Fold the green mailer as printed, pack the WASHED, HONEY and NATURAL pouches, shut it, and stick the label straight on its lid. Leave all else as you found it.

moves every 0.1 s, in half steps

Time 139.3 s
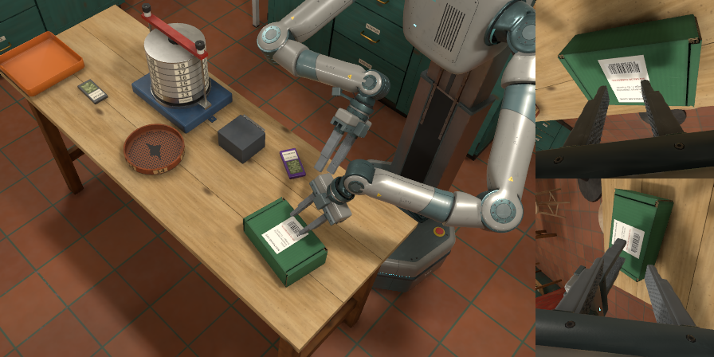C553 R545794481455572447560568542060e513757573 L529820455449586502543528414047e645767433

L524432438500500498523
L524432436
L523438442
L517456459500500500500
hold
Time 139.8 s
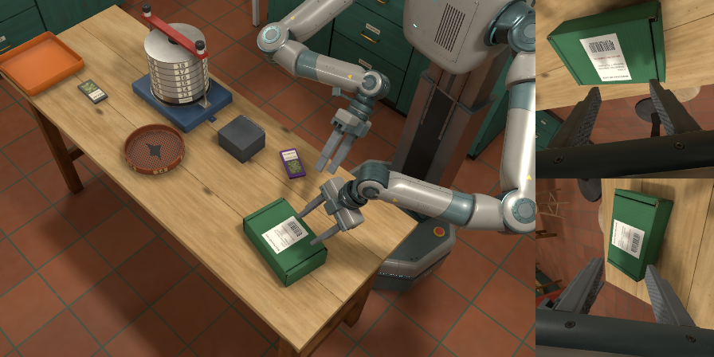C553 R545794481455572447560568542060e513757573 L533808443450586502543528414070e650757426

hold
hold
hold
hold
hold
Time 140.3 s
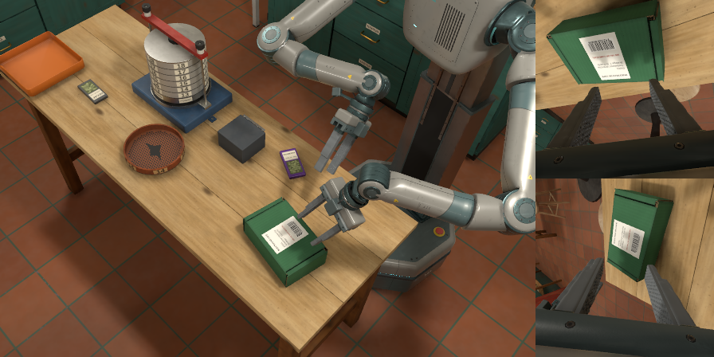C553 R545794481455572448560568542060e513757573 L533807442449586502543528414070e651757426

L500500502
hold
hold
hold
hold
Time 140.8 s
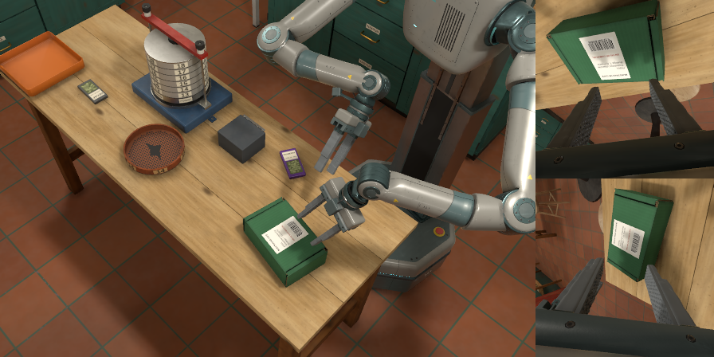C553 R545794481455572448560568542060e513757572 L533807442449586502543528414070e650757426

done
